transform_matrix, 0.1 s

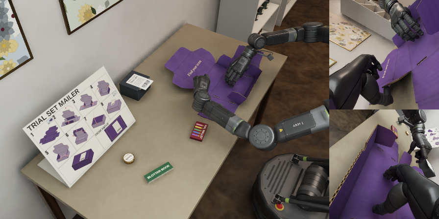R 539 -35 17, 16 0 -99, 11 99 2, 81, tips 14 -3 124, 21 94 125, 4 93 125, -12 95 122, -28 96 107. L 659 155 54, 52 -42 -74, -10 83 -55, 29, tips 17 -17 107, 16 -77 107, 6 -44 75, -10 -40 66, -21 -39 60. Base. Camera 170 1196 1089, 38 -57 -73, -83 -55 0
right matrix: -0.981 0.112 0.157 0.539 0.114 0.994 0.001 -0.035 -0.156 0.019 -0.988 0.017; gripper: 0.081; thumb: 0.014 -0.003 0.124; index: 0.021 0.094 0.125; middle: 0.004 0.093 0.125; ring: -0.012 0.095 0.122; little: -0.028 0.096 0.107
left matrix: -0.848 -0.103 0.519 0.659 -0.360 0.832 -0.423 0.155 -0.388 -0.546 -0.742 0.054; gripper: 0.029; thumb: 0.017 -0.017 0.107; index: 0.016 -0.077 0.107; middle: 0.006 -0.044 0.075; ring: -0.010 -0.040 0.066; little: -0.021 -0.039 0.060
base: 0.000 0.000 0.000

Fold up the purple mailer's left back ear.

right matrix: -0.982 0.109 0.153 0.538 0.112 0.994 0.010 -0.037 -0.150 0.027 -0.988 0.005; gripper: 0.079; thumb: 0.015 0.000 0.125; index: 0.021 0.094 0.126
left matrix: -0.860 -0.224 0.458 0.661 -0.425 0.812 -0.401 0.131 -0.283 -0.539 -0.793 0.068; thumb: 0.016 -0.017 0.106; index: 0.016 -0.076 0.108; ring: -0.010 -0.040 0.067; little: -0.021 -0.040 0.059
